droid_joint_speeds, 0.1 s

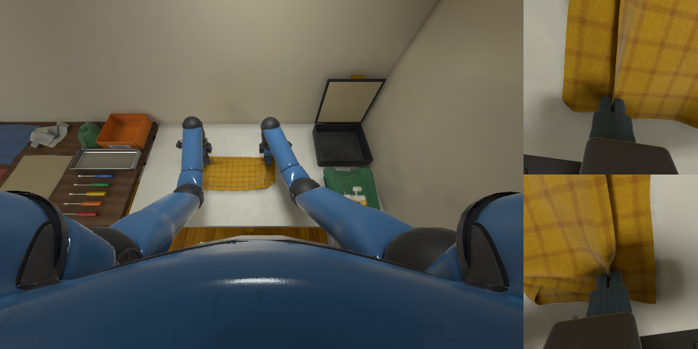R joints -19 33 59 3 -102 -70, 559 -33 27, -17 0 -99, 99 0 -17, 2. L joints 8 28 68 -1 -106 -98, 559 284 28, -18 -1 -98, -98 0 18, 2. Torso joints 670. Base. Head 0 63. Camera 93 0 796, 46 0 -89, 0 -100 0

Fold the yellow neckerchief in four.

[0.02, -0.01, 0.00, 0.00, 0.01, -0.02, 1.00, -0.02, 0.00, -0.01, 0.00, 0.01, 0.02, 0.96, 0.000, 0.000, 0.000, 0.00, 0.00, 0.00]
